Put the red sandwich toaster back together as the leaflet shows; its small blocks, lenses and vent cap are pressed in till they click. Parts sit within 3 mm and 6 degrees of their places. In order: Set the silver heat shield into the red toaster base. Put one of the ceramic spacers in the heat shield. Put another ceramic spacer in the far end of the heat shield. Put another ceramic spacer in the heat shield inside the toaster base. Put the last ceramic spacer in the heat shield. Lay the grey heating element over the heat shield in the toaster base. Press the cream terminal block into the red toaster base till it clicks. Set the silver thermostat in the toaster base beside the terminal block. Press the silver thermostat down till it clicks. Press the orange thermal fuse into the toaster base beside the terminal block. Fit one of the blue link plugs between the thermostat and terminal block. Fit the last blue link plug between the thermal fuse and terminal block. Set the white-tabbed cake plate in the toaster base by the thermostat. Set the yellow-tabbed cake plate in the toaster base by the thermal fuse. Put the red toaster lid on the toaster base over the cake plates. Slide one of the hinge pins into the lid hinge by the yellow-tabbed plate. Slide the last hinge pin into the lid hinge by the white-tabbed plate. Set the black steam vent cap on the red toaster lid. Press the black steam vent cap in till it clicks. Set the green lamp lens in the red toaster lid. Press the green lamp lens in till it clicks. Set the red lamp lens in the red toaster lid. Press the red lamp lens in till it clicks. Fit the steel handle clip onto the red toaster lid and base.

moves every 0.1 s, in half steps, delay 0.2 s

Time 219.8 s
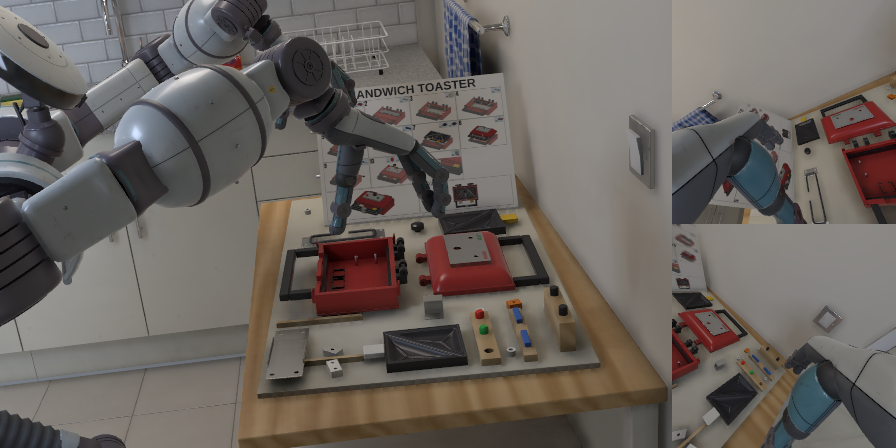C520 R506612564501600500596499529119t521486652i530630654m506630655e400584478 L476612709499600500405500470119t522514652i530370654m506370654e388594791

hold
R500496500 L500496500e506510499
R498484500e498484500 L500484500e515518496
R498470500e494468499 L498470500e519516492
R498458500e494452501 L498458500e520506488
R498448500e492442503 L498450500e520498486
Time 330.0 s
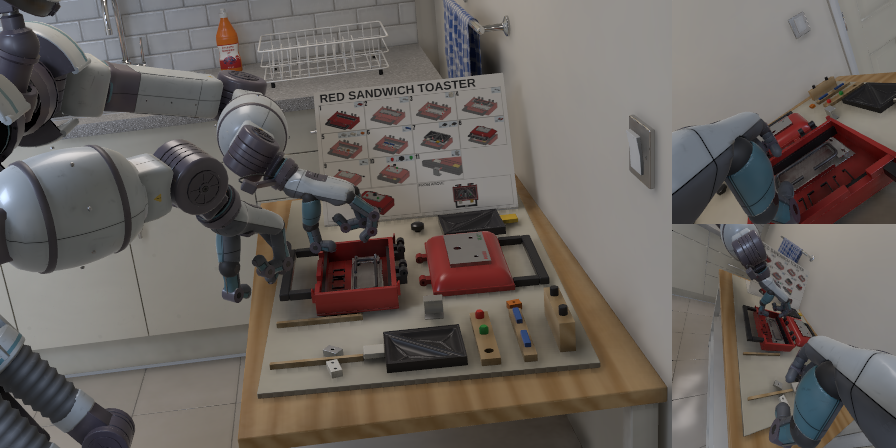C520 R457643572500600501561499579021t524529633i525588635m509554593e351582487 L486664665523597493404524512028t524475633i524409636m509445592e427615787

R542558505502462498500 L455466597505522510500e401438597
R542558505500462498500 L457468597505524510500e393436590
R542558507500464498500 L457468597505524508500e388438580
R542556507502464500500 L457468597505524508500e385440570
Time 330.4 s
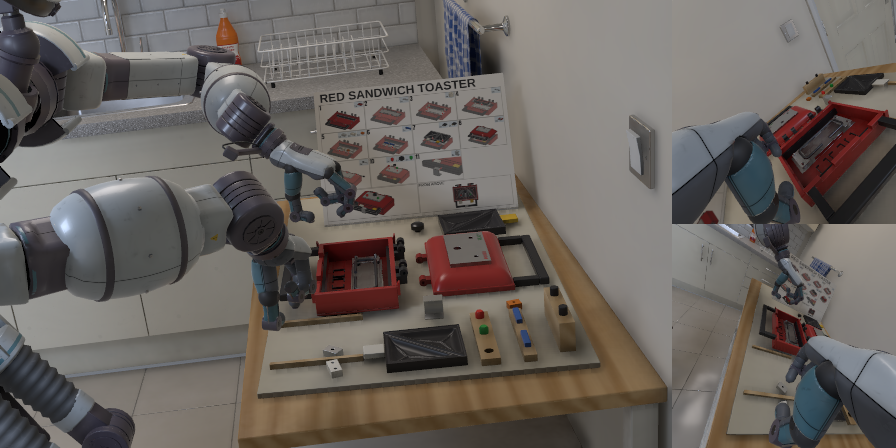C520 R466656573500600503537497593022t524528633i525588635m509554593e365590489 L476657686516598494406517529028t524475634i524408636m509446592e409602808

R540556507502464500500 L457466597505524510500
R536550507500468498500 L457466597503522510500
R528538504498474498500 L457468597503522510500
R518526501498482500500 L455470597505522510500
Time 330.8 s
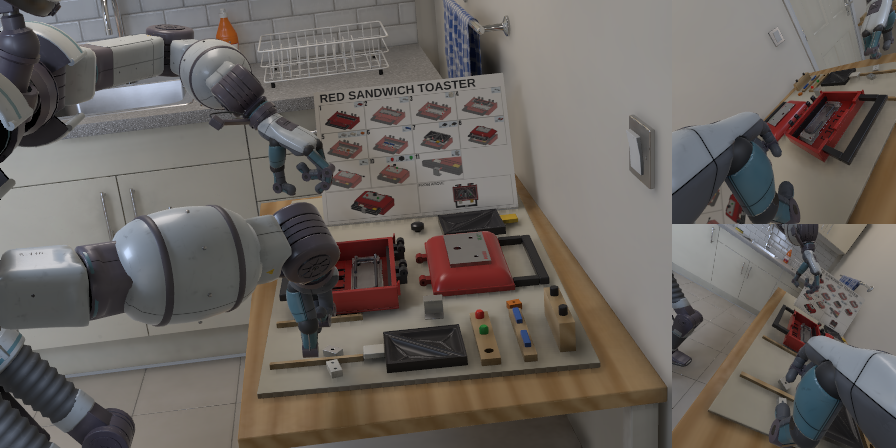C520 R475669574500600505510495599022t524528633i525588635m509554593e380598495 L466650706510599496412510546028t524475634i524409636m509446592e384590823

R510512501500492500500 L457468593505522508500
L462472583505520508500
L469478566503516508500
L481486545502512506500
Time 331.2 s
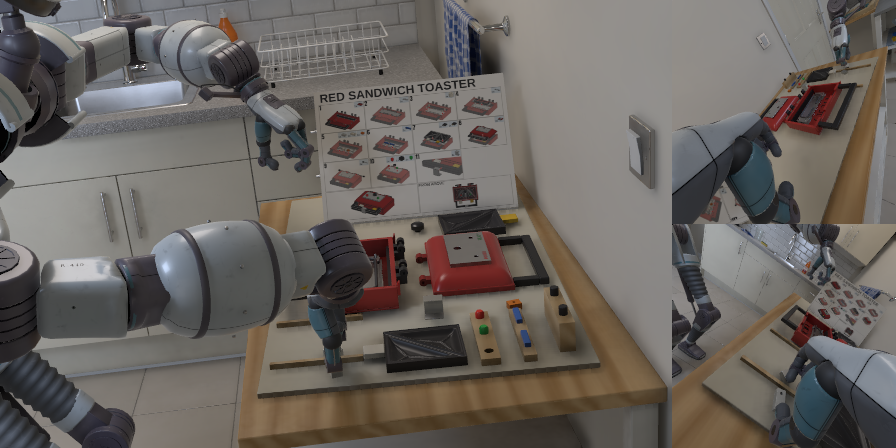C520 R479675575500600505496495600022t524528633i525588635m509554593e388603499 L456643727504600499420504560028t524475634i524408636m509446592e359582831

R500502500 L492494523
hold
hold
hold
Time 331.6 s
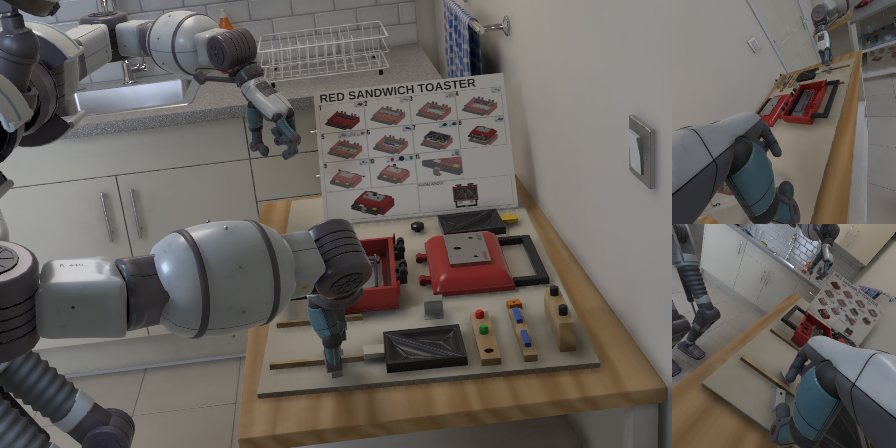C520 R479675575500600505496495600022t524528633i525588635m509554593e388603499 L451639737500600500426500567028t524475634i524408636m509446592e349580832

R500500500500492500500
R500502500500482500500
R502504500500478500500
R502504500498478500500
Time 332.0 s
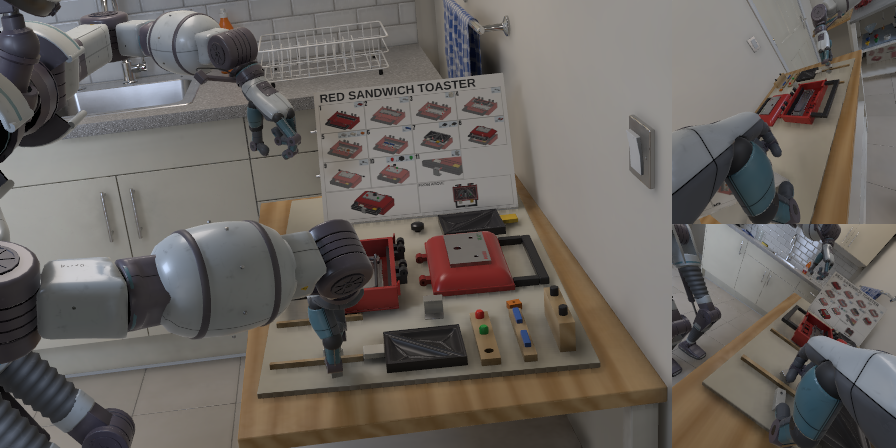C520 R479675575500600505494495600022t524528633i525588635m509554593e388603499 L451639737500600500426500567028t524475634i524408636m509446592e349580832

R500508500498486500500
R500514500500492500500
R498520500e508502505
R500522500
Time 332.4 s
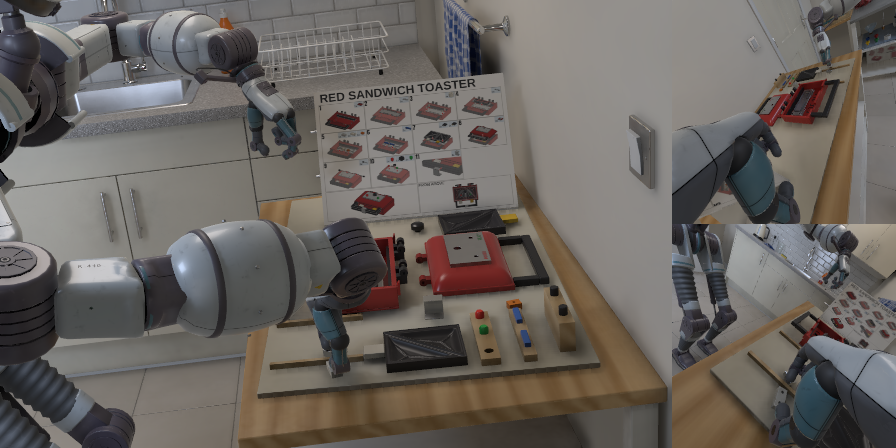C520 R479676575499600504480496598022t524528633i525588635m509554593e392605501 L451640737500600500426500567028t524475634i524408636m509446592e349580832

hold
R500506500
hold
hold
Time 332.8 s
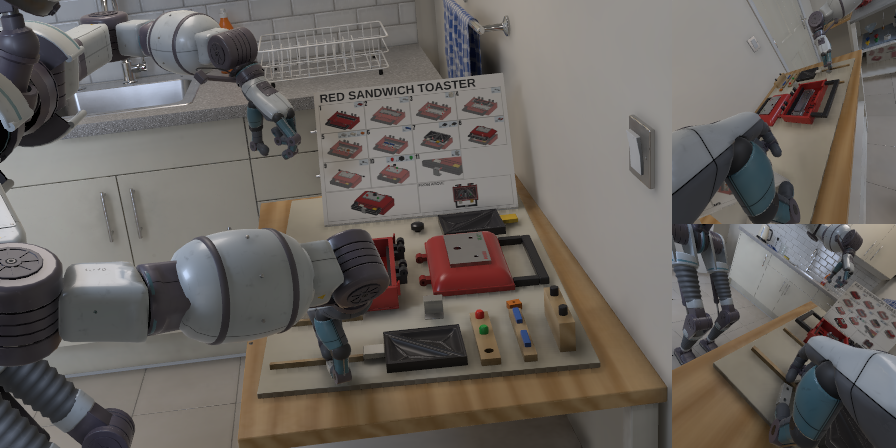C520 R479680575499600504478496597022t524528633i525588635m509554593e393606502 L451640737500600500426500567028t524475634i524408636m509446592e349580832

Rt500504500i501497500
Rt500505500i501495500
hold
Rt500503500i500495501
Rt499500500i499500500
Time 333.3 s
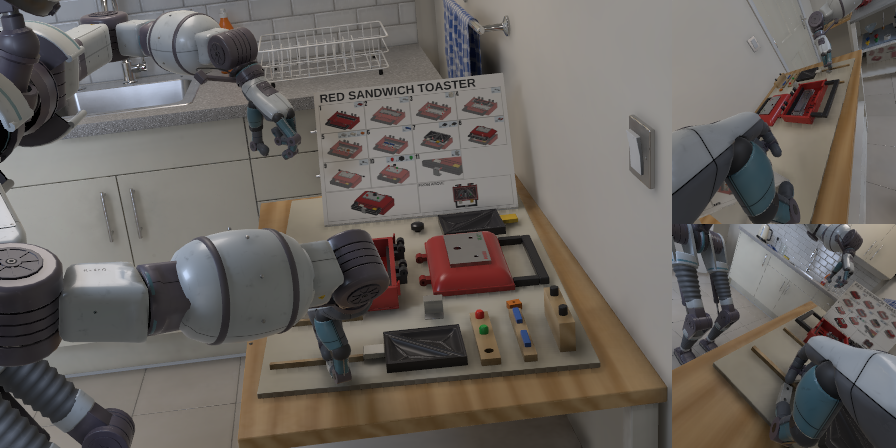C520 R479680575499600504478496597016t524532634i526584635m509554593e393606502 L451640737500600500426500567028t524475634i524408636m509446592e349580832

Rt500502498i500496498m500500499
Rt501507496i502491496m500500496
Rt501512495i502487494
R500492500i502487495m500500496
R500480500t501514495i503485494m500500496
